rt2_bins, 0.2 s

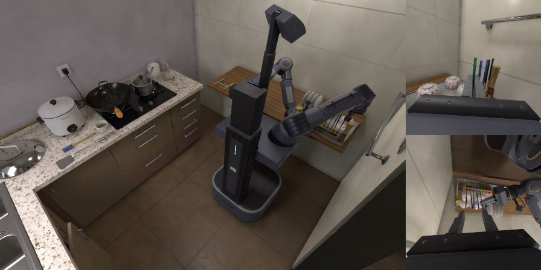R 189 -372 1048, 53 13 -84, -24 97 0, 40. L 332 -289 892, 60 -80 1, -80 -60 1, 4. Base. Camera -914 -439 1782, 49 50 -72, 69 -73 -3

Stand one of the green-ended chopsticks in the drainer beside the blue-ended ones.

0 128 128 128 128 128 128 162 128 127 122 130 128 128 211 128 128 128
